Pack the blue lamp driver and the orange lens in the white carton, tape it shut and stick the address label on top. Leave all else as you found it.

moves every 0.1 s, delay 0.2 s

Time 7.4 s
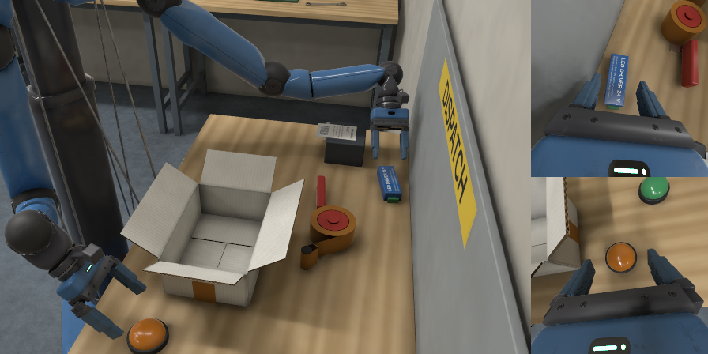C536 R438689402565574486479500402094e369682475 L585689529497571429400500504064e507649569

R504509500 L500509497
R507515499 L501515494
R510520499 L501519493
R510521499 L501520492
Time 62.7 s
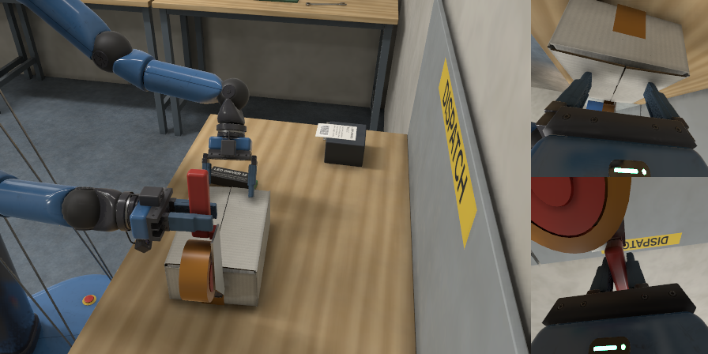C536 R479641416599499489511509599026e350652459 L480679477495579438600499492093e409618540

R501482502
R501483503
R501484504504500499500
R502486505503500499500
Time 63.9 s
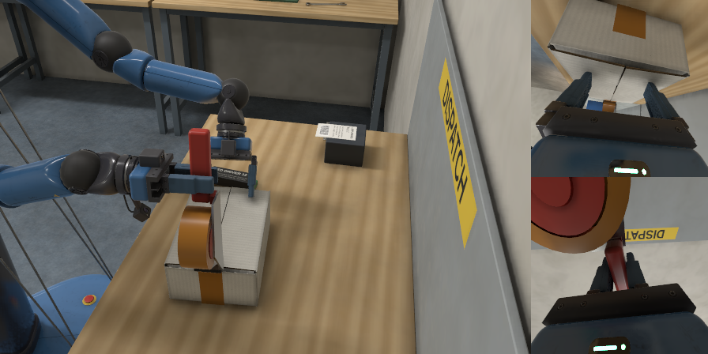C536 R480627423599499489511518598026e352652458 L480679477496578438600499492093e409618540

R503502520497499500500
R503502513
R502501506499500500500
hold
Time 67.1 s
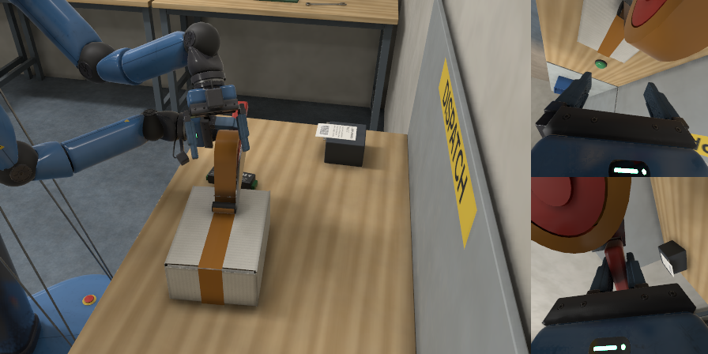C536 R491656513599500489503596529026e370650469 L479642461517578440596500527094e402622532

L500506499
R500500500504500500500
hold
R500500501 L500502499501500501500
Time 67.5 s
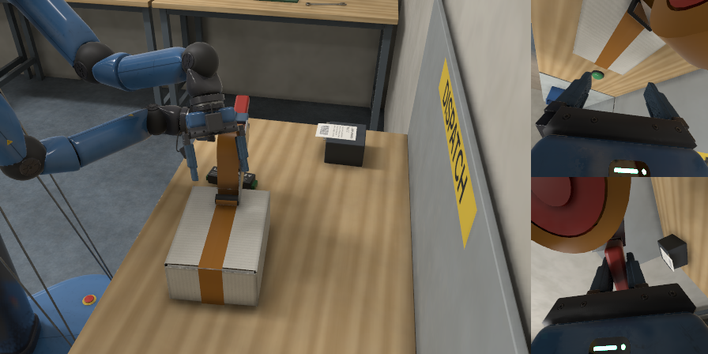C536 R491655518599499490504595530026e372649473 L479651458517583447595500530094e402620529

R501498507505500500500 L500515495504499502500
R502496513507500500500 L499528491507498502500
R503494515508500499500 L499533490509498503500
R502493515508500499500 L499533491508498503500
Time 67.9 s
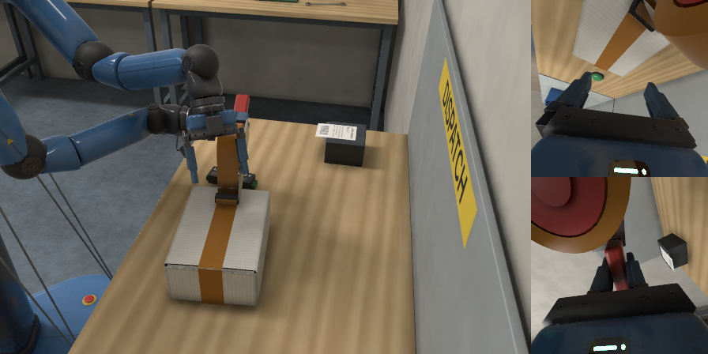C536 R491655520599499490504595531026e373649473 L478654457516585450595500530094e402619528

R502492515509500499500 L499530494505498502500
R502493515508499499500 L499528498503498501500
R502494516507499499500 L499526499502498500500
R502496516506500500500 L498524499501498500500
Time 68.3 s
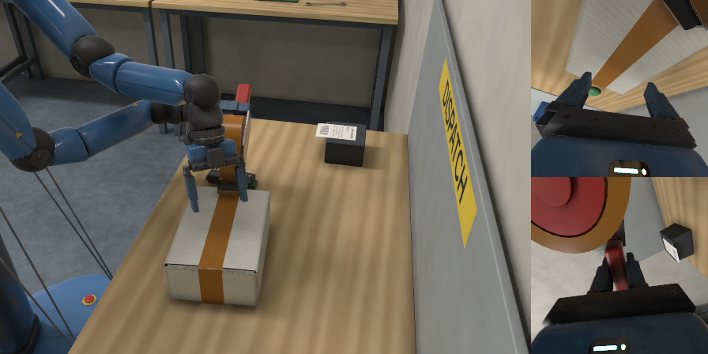C536 R492652527599499489505593538026e376647478 L478668453514591460594501533094e404614522

R502497516505500500500 L499519500501498500500
R502497514 L499514501
R501498508 L499507500
R499502501499500500500
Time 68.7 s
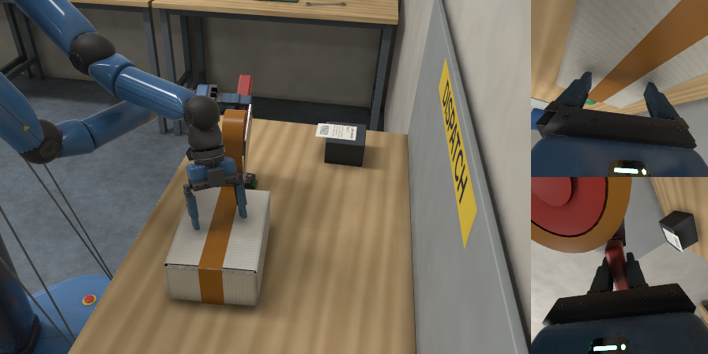C536 R493651534599500489505589545026e379645483 L477679453514592463593500536094e404612520

R499502493
R499501487500500500500
R499501485501500499500
R498501486502500499500
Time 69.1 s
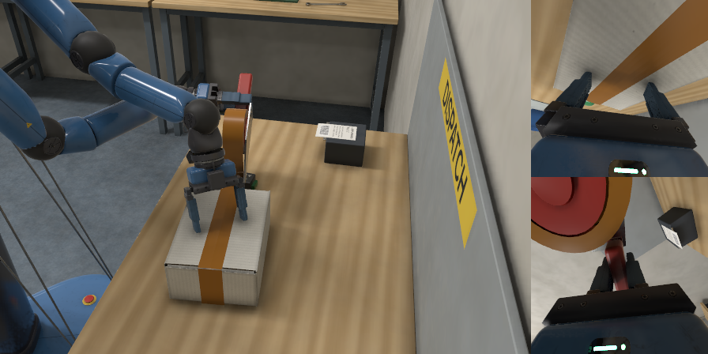C536 R493651535599500489505589546026e380645483 L478680453515591462593500536094e405611520

R498503487503500499500
R499505487503500500500
R500506487503501500500
R499507487503501500500
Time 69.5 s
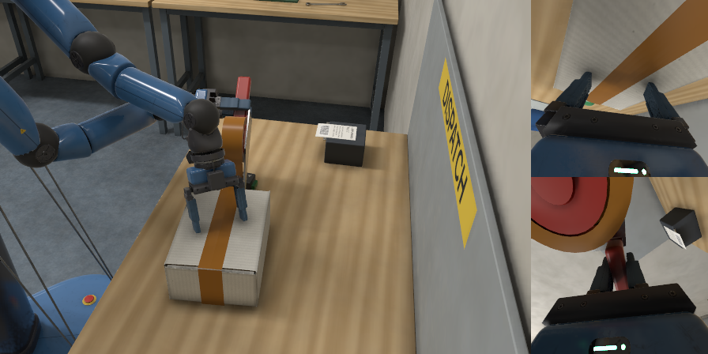C536 R492652530600499490506585553026e377646480 L478680453515591462593500536094e405611520

R499507489502500500500
R499505491500500499500
R500503494
R500502496
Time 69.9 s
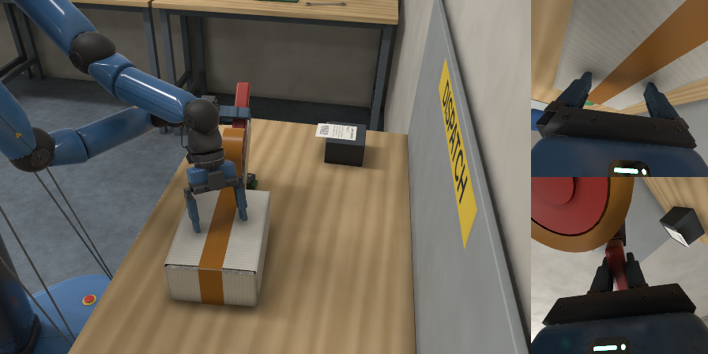C536 R492655526599500490506578562026e375647477 L478680453515591462593500536094e405611520

hold
hold
R499497494499500500500
R499493489502500500500
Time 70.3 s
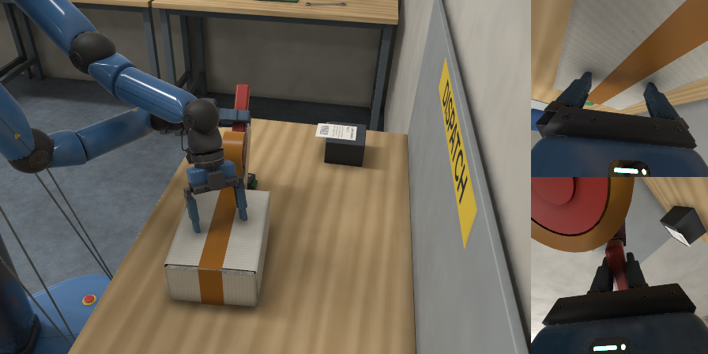C536 R492656525599499490507577563026e375648477 L478680453515591462593500537094e405611520

R499488484506500500500
R498484479509501499500
R497484477510501498500
R498486479510500498500
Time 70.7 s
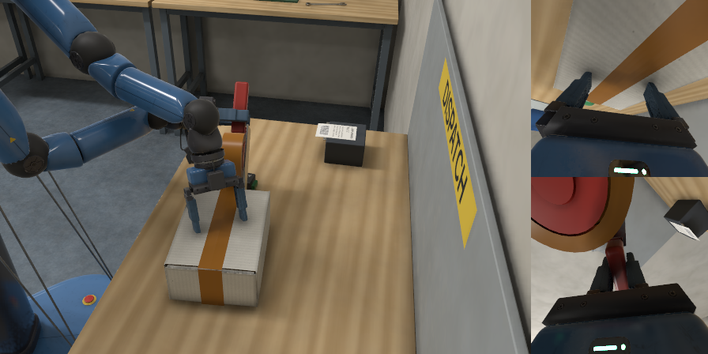C536 R492652520599500490508569572026e373649474 L478680453515591462593500537094e405611520

R499492486505500499500
R500497496
R501504511492500501500
R503509525486500501500
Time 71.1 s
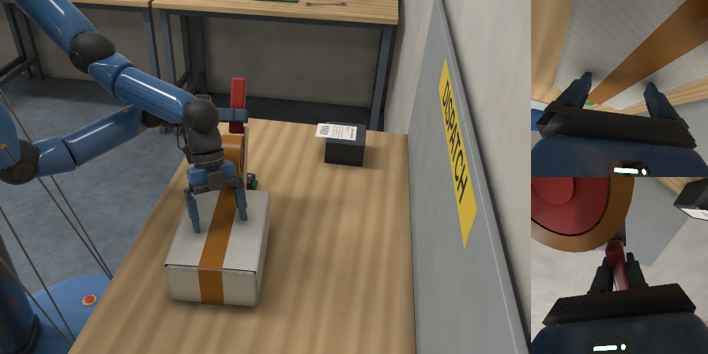C536 R491647513599499489509557582026e370650470 L477680453515591462593500537094e405611520

R504513533483500502500 L499499501
R504517535483500502500 L499492501500501500500
R503519532482500502500 L500481501
R502521529481500502500 L501473501499502500500
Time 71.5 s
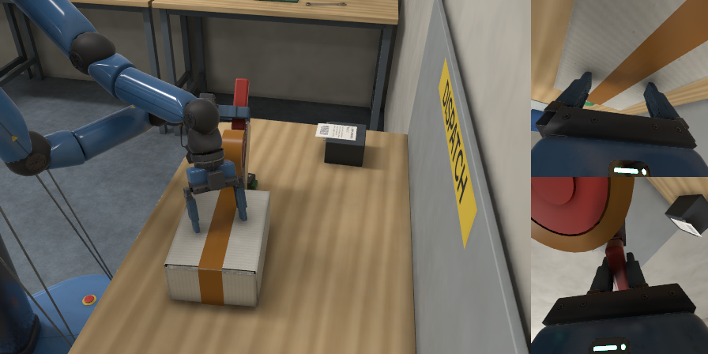C536 R492653524599499489508572569026e374648475 L477680453515592463593500536094e405611520

R502522526481499502500 L501467502497503499500
R502522523483499503500 L501463504495503498500
R501518517487500502500 L500461508493503498500
R500512511490500501500 L501458511491503497500
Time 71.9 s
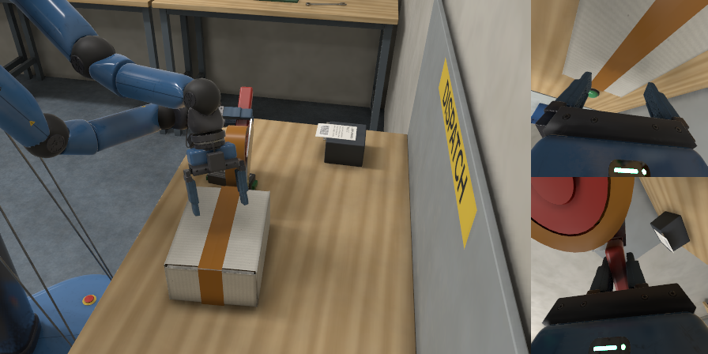C536 R494662537599499490506588547026e381643485 L478667454515590459594500533094e404614522

R500505506 L501458513489503497500
L501457514488503497500
L502458517489502497500
L502459522490502497500
